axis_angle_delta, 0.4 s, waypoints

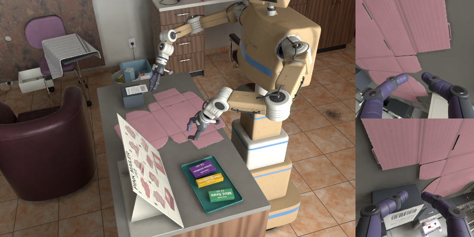R 584 -197 949, 49 41 -77, -19 91 37, 22, tips 0 -20 146, 0 19 146. L 488 232 950, 36 -43 -83, 11 90 -42, 22, tips 0 20 146, 0 -19 146. Base. Camera 779 1359 1924, -17 -78 -61, -97 25 -5

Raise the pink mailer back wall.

right position: 0.1 0.7 -4.6; gripper: 2.2; thumb: 0.0 0.0 0.0; index: 0.0 0.0 0.0
left position: 0.1 -0.3 -4.6; gripper: 2.2; thumb: 0.0 0.0 0.0; index: 0.0 0.0 0.0
base: 0.0 0.0 0.0
